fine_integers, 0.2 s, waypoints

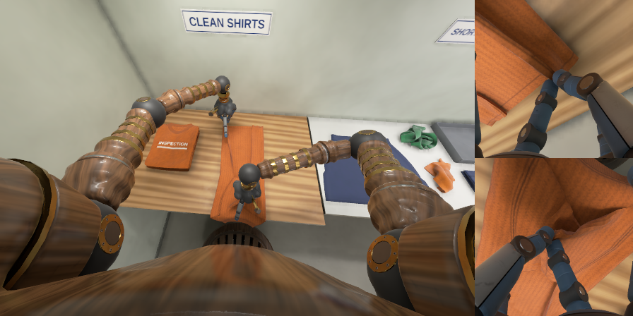R 342 -16 884, 0 0 -100, 31 95 0, 0, tips 0 -13 184, 115 0 177, -4 3 180, -115 0 177. L 850 142 894, 6 -2 -100, -7 100 -2, 0, tips 0 12 182, 129 0 171, 0 -6 182, -116 0 177. Base. Head 5 60. Camera 105 6 1699, 49 4 -87, 9 -100 0
34199,-1648,88352,-4979,-31001,-66,0,0,-1309,18420,11548,2,17705,-379,283,18035,-11539,2,17696,85046,14227,89381,-1142,30843,-327,0,0,1167,18174,12887,0,17121,-21,-559,18165,-11572,2,17700,0,0,0,861,10472

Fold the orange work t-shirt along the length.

34269,-2608,88162,-4712,-31033,-54,0,0,2366,16141,11586,1,17725,35,-3650,15219,-11500,2,17713,85241,12805,88996,-870,30783,-187,0,0,-1922,16142,12912,0,17118,-18,3632,15278,-11613,2,17678,5,-1,-1,852,10470
